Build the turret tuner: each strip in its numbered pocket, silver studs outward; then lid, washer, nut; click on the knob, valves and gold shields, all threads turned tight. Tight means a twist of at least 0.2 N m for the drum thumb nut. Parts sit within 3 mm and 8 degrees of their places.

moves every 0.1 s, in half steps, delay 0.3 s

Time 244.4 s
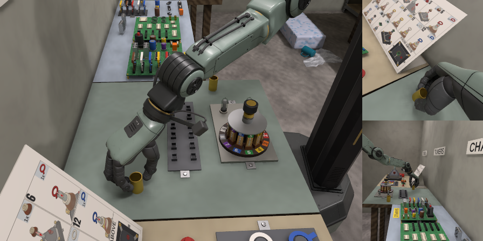C541 R477629348500600500412500453024t520534649i531577650m508577650r486549580e562550422

Rt501515496i499495498m500494497r500500496
Rt501513496i499494498
Rt501513496i499493498m500493497r500500497
Rr500500497
Rr500500497
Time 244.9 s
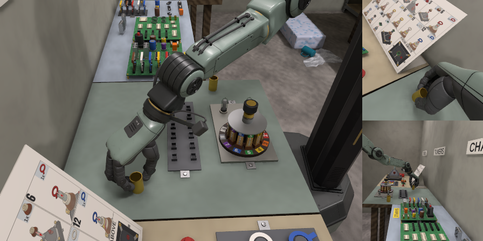C541 R477630348500600500412500453021t520536648i531575650m508576650r486549577e562550422

Rt500513497r500501497
R501496502r500501497
R506482506
R513466513500502500500r500501497
R523466523500504500500t501514496m500492497r500501497
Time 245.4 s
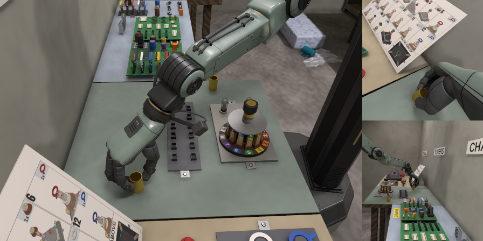C541 R477629348500600500412500453021t520536648i531575650m508576650r486549572e562550422

R533474531500506500500t501516495i499492498
R538480536500506500500t501518495i499491498m500491497r500501499
R540482535502506499500t501519494m499490496r500501499
R545482540502508499500
R553482550501508497500i498491497
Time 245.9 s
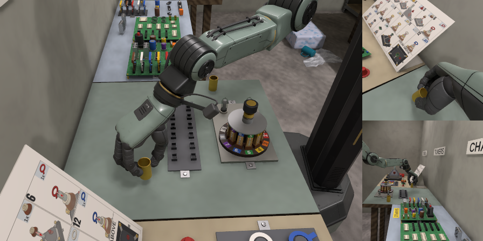C541 R483621355499600500410499456020t520536648i531575650m508576650r486551568e572564431

R560482557501508497500
R568482562502512499500
R575484567502512499500
R581484573502512499500
R585484579502514499500
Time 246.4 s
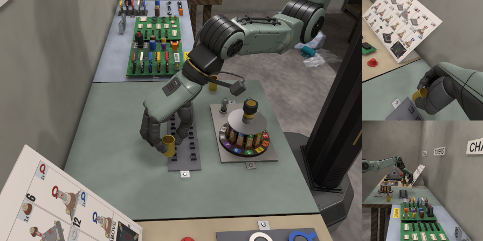C541 R499616369499600500406499465020t520536648i531575650m507576650r486552567e586577442

R588484585501516497500
R591486585501514497500
R590488584503514498500
R590490584503516498500
R590492584501516497500
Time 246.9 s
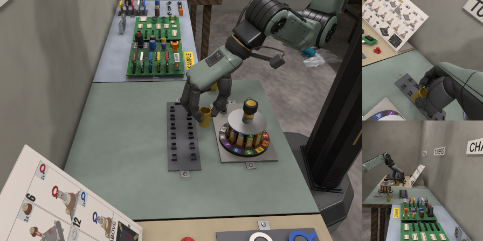C541 R522611391499600499403499477020t520536648i531575650m507576650r486552567e606588460

R590496584501514497500
R584498578503512498500
R567504565503512498500
R544512541501508497500
R521518520
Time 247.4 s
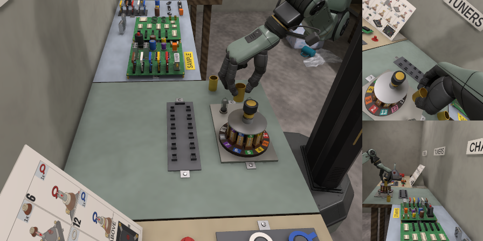C541 R547609414499600499400499491020t520536648i531575650m507576650r486552567e626590481

R508518505t500516496i499492498m500491497
R502514499502500499500t500512497i499494498m500493497
R499508498
R500502500
hold
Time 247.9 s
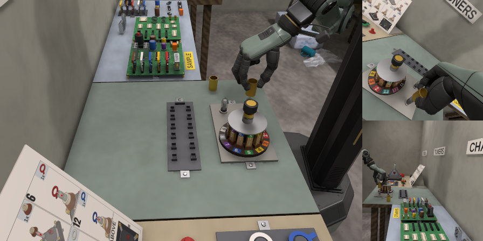C541 R553612419500600500400500494020t520536648i531575650m508576650r486552567e631590488

hold
R502504499
R501508497
R501514497
R500520500
R501528502
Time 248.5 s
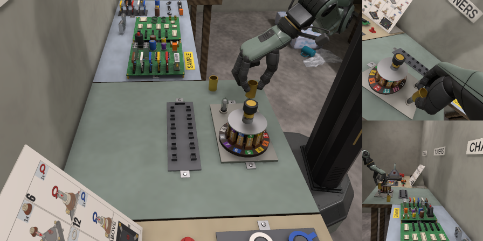C541 R553613419500600500400500494020t520536648i531575650m508576649r486552567e631590488

R500532500
R500532500
R500530500
R500522500
R500512500
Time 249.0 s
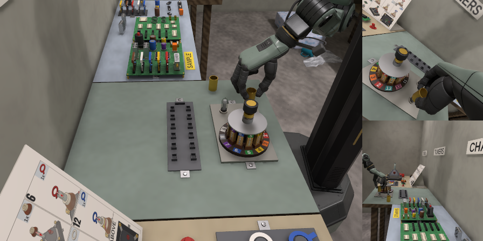C541 R553621419500600500400500494020t520536648i531575650m508576649r486552567e633589491

R500506500
hold
hold
hold
R500502500
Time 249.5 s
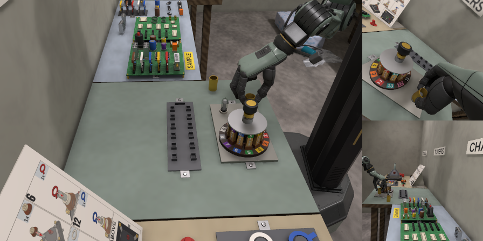C541 R553625419500600500400500494020t520536648i531575650m508576649r486552567e634589492

R500504500
R500506500
R500506500499500503500
R500508500
R500508500
R502506499
R502504499
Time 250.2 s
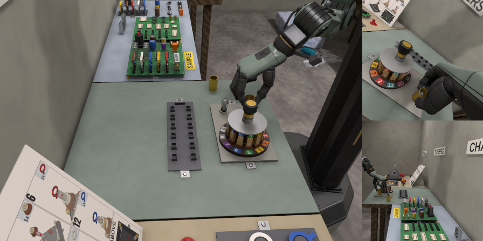C541 R553626419499600500400499494020t520536648i531575650m508576649r486552567e634589492

R502506499
hold
R500504500
R498504501t500515496i499493498m500492498
Rt500514496i499494498m500493498
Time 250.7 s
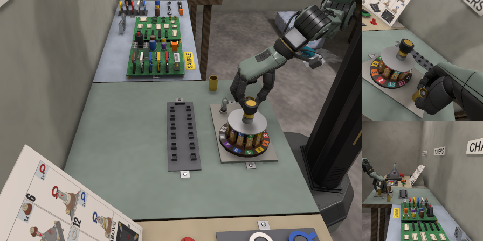C541 R553628419499600500400499494020t520536648i531575650m508576649r486552567e634589493

Rt500516495i499493498m500492497
Rt500518495i499492498m500491497
Rt501519494i499491497m500490496
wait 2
R500480500
R500452500
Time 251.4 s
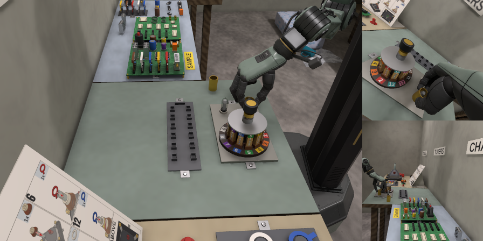C541 R553628419499600500400499494020t520536648i531574650m508576650r486552567e634589493

R497428499t500513497i499495499m500493498
R488416500t500514496m500493497
R452430498501500497500t501516496i498493498m500491497
R418456496t501518494i498491497m500490496
R415486495t501519494
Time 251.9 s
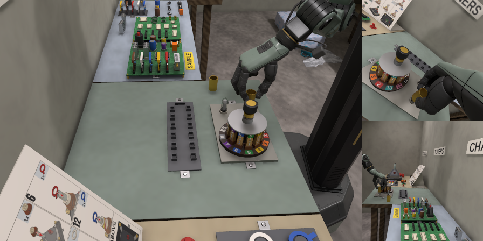C541 R553618419499600499400499494020t520536648i531574650m508576650r486552567e633589491

R434510495
R467518499
R491518501
R500514500t501516496i499493498m499491497
R502510499t501513496i499494498m499493497
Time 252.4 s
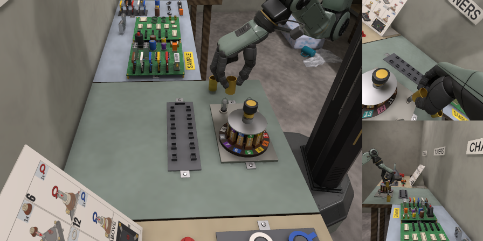C541 R535610418501600500400501494020t520536648i531574650m508576650r486552567e622591476

hold
R500502500
hold
hold
R500504500501500502500
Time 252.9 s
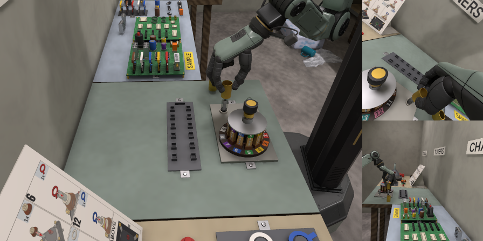C541 R535613418500600500400500494020t520536648i531574650m507576650r486552567e623591477

R500508500502500503500
R502514499
R503522501
R500530500
R500532500
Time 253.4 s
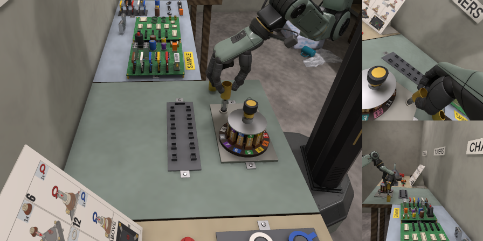C541 R535614418498600501400498494020t520536648i531574650m507576650r486552567e623591478

R500532500
R500528500
R500520500
R500514500
hold
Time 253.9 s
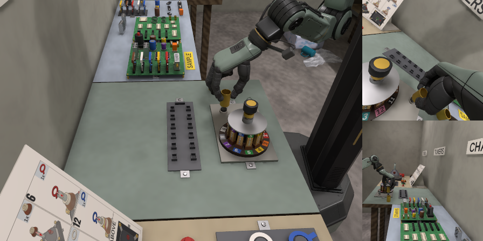C541 R535621418499600501400499494020t520536648i531574650m507576650r486552567e625591480

hold
hold
R500502500
R500506500
R501506502
R502506499
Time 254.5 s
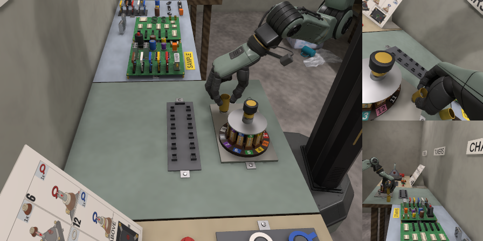C541 R535625418498600501400498494020t520536648i531574650m507576650r486552567e626590480

R502508499
R500508500
R502506499
R503504498
R502506499
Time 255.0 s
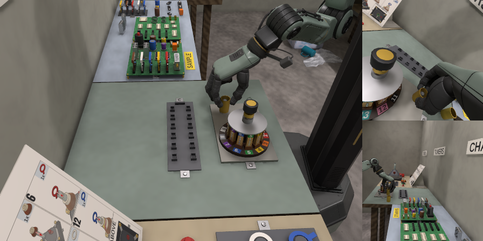C541 R535627418498600501400499494020t520536648i531574650m507576650r486552567e627590481

hold
R501506502t501515496i499493498m500491497
Rt501517496i499492498
R500506500t502519494i498491497m500490496
hold
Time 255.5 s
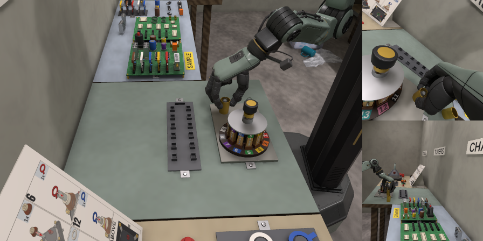C541 R535628418498600501400498494020t520536648i531574650m507576649r486552567e627590481

hold
R500504500t501509498i499496499m500495498
R500502500t500500501i501500500m500500501
R500500500t500499500i501500500m500501500
Ri500501500
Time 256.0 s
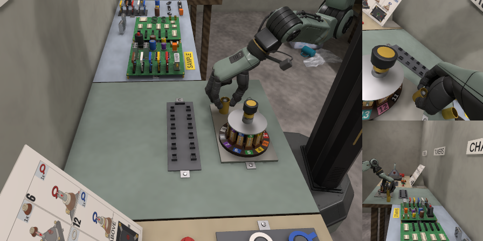C541 R535628418498600500400498494020t520536648i530574649m507576649r486552567e627590481

R500500500t500500499m500501499
R501496502t500499500i500502500m500501500
R501486502i500502500m500502500
R501478502499500498500t500499500
R498472501500500496500i500502500r500499502
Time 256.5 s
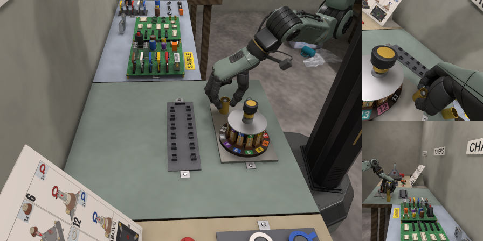C541 R535627418498600501400499494024t520534648i531576650m507578649r486552567e627590481

R499474503i500502500r500498506
R498482501501500497500r500497508
R500490500m501500500r500498508
R501496502499500498500t500499500r500499506
Rr500500504
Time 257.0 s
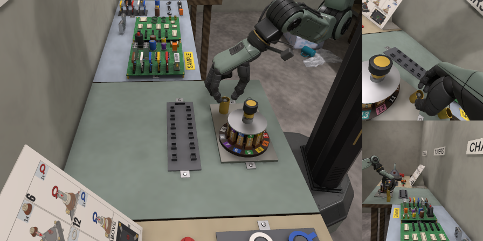C541 R535621418501600500400501494028t520533648i531579650m507580649r486549573e625591479

R500500500
hold
Ri500499500m500499500r500500501
Rt500503500i500496500m500496500
Rm500496500
Ri500496500m500496500
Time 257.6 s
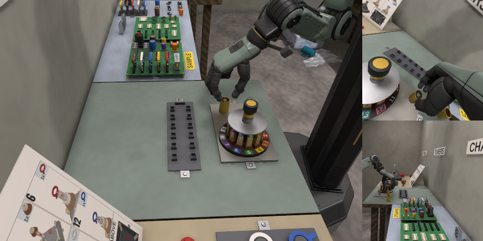C541 R535621418502600500400502494028t519532648i531579650m508580649r486548579e625591479

Rt500503500i500496500m500496500
Ri500496500m500496500
Rt500503500
Rt500503500
hold
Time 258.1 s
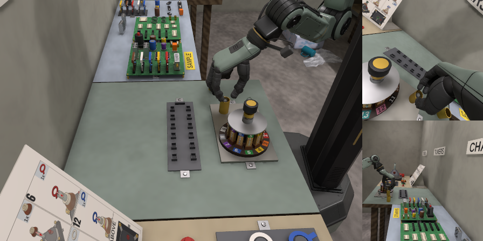C541 R535621418502600500400502494017t520537648i531573650m508573650r486548580e625591479

Ri499499500m500499500
Rt501510497i499494498m499494498r500500497
Rt500501500i500500501m500500501r501500500
Rt500504499i500498499m500498499r500500499
Rt501511497i499495498m500495498r500501497
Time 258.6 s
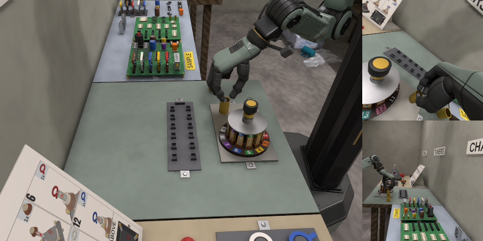C541 R535621418502600500400502494010t520541648i530570649m508570649r486548579e625591479

Rt499497501i500502500m500502500r500500501
R500502500t499494502r500500502
Rm500505502
R500506500
R500512500
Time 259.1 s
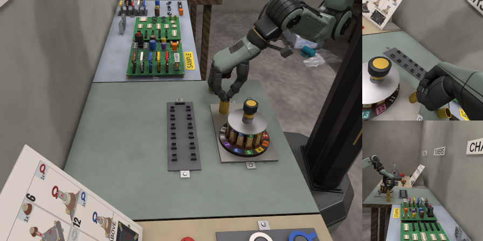C541 R535621418502600500400502494007t520544647i530570649m508570649r487548579e625591479

R503516501
R505520501
R505526501m500502502
R507528500
R507528500m501505504
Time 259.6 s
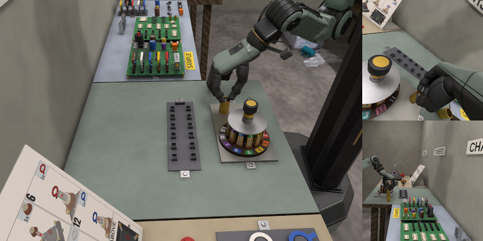C541 R535622418500600500400500494011t519541648i530571650m508570648r487549580e625590480

R507530500t501504499i500499500m501504503
Rt501506498i500498499m500503502r500500498
Rt501506499r500500496
hold
Ri499497500
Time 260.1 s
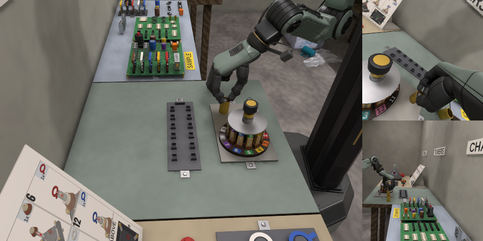C541 R535623418500600500400500494009t520542648i531572650m508570646r487549579e626590480

R507524503t501503499m501500502r500500499
R507504503t501499500i500501500m501503503r500500501
R506484506501504495500t500490501i500507500m501509503r500500503
R499474529501522497500t499484502i500512500m500512502r500500504
R489472560500540500500t499486501i500510500
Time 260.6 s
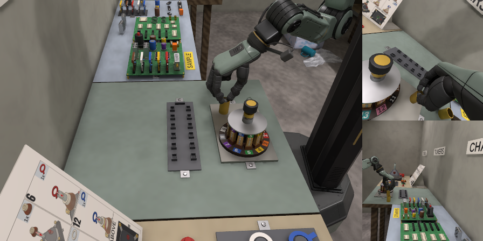C541 R535622418501600500400501494007t520546647i531572650m508572648r487549576e626591480

R485484584499556503500i500506500
R481494596501566502500
R480504594503566501500
R480510587503560501500
R486514567503546501500
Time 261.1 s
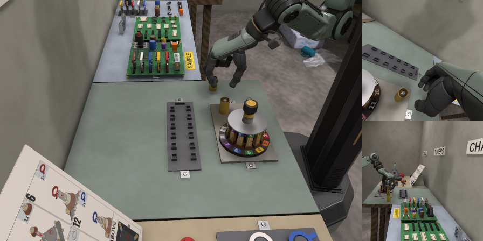C541 R533618433501600499404501528035t519529649i531584650m508584650r487549580e626591480

R492518545503532501500
R495520522503516501500
R497518507
R500510500500502500500
hold
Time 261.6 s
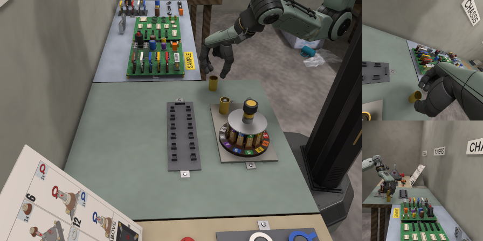C541 R529622451500600500425500566036t519529648i531584650m508584650r487549580e624591478

R500500500
hold
R500502500
R500510500
R500518500
R500522500
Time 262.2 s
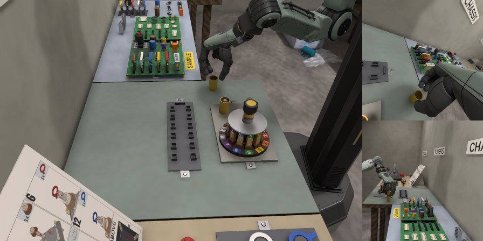C541 R529623451500600500426500567036t519529648i531584650m508584650r487549580e624591478

R500522500
R500518500
R500512500
R500506500
hold
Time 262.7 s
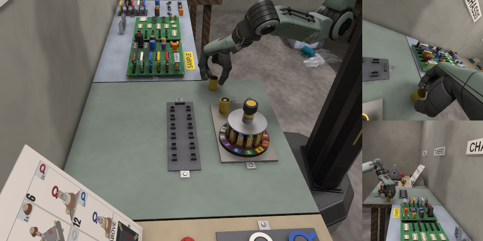C541 R529629451500600500426500567036t519529648i531584650m508584650r487549580e625591479

hold
Rt500504500i500497500m500497500
Rt500507500i500493500m500493500
Rt500505500i500490500m500490500
Rt500504500i500495500m500495500
Rt500499500m500499500
Rt501508498i499498499m500498499r500500499
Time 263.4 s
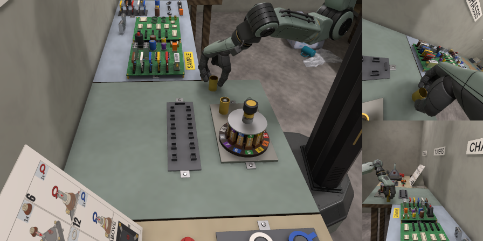C541 R529629451500600500426500567026t519534649i531579650m508579650r487549580e626591479

Rt502515496i499494498m500494497r500500496
Rt502520494i499491497m499491496
Rr500500496
Rt502518495i499490497m499491497r500500497
Rm500491497r500500497
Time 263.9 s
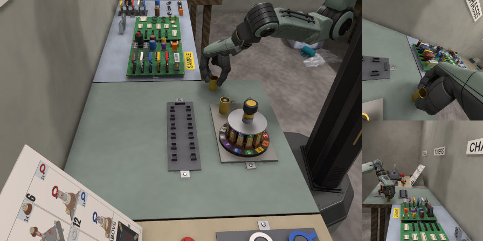C541 R529629451500600500426500567021t519536648i531576650m508576650r487549577e626591479

Ri498490497r500500497
Rr500501497
R502490496501498502500
R508472490500496500500r500501497
R521458473500488500500
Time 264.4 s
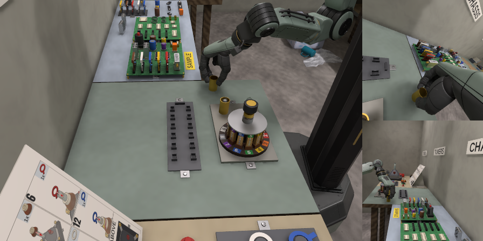C541 R529629451500600500426500567020t519537648i531576650m508575649r487549572e626591479

R538450447500480500500
R553448429500472500500r500501498
R559450420500468500500
R561456419499468498500
R559462420499468498500
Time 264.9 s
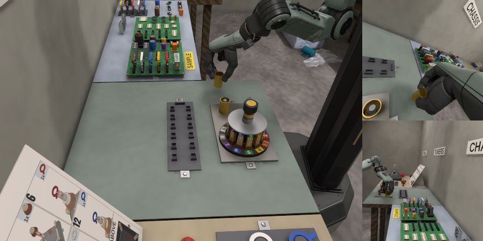C541 R534621444499600500420500560020t519537648i531576650m508575649r487550569e626590480

R552474431499472498500
R541488447498480497500
R523502468498488497500
R508512486499494498500
R501516497
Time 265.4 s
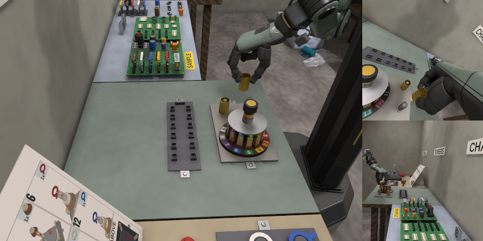C541 R550610423499600501406498534020t519537648i531576650m508575649r487551567e625591480

R500512500
hold
hold
hold
R500506500
